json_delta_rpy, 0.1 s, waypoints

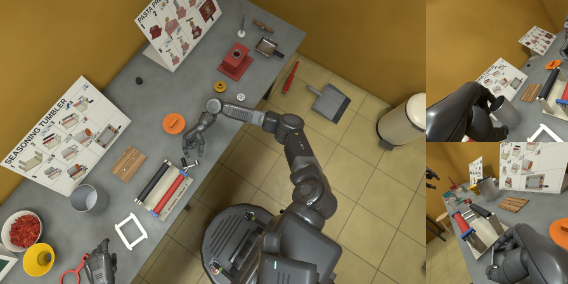R 454 -185 67, -55 65 -53, 80 59 -11, 21, tips 15 22 125, 16 72 125, 6 43 74, -10 40 66, -22 39 60. L 451 255 240, 38 -26 -89, -74 50 -46, 25, tips 15 -19 124, 15 -75 125, 6 -44 74, -10 -40 66, -21 -39 60. Base. Camera 213 5 1225, 17 -23 -96, -82 -58 -1

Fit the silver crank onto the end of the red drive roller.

{"right": {"position": {"x": 3.5, "y": -4.9, "z": -4.0}, "rotation": {"roll": -5.1, "pitch": -9.2, "yaw": 10.9}, "grip": 0.21, "thumb": {"thumb_x": 0.1, "thumb_y": -0.1, "thumb_z": 0.0}, "index": {"index_x": 0.0, "index_y": 0.1, "index_z": 0.0}, "middle": {"middle_x": 0.0, "middle_y": 0.0, "middle_z": 0.1}, "ring": {"ring_x": -0.1, "ring_y": 0.0, "ring_z": -0.8}, "little": {"little_x": 0.6, "little_y": 0.8, "little_z": -0.8}}, "left": {"rotation": {"roll": 0.1, "pitch": 0.2, "yaw": 0.1}, "thumb": {"thumb_x": 0.2, "thumb_y": -0.2, "thumb_z": -0.2}, "index": {"index_x": -0.1, "index_y": -0.1, "index_z": 0.0}, "middle": {"middle_x": -0.8, "middle_y": 0.0, "middle_z": 0.2}, "ring": {"ring_x": 0.0, "ring_y": 0.0, "ring_z": 0.2}, "little": {"little_x": 0.3, "little_y": 0.0, "little_z": 0.1}}, "base": {"forward": 0.0, "left": 0.1, "turn_left": 0.0}}
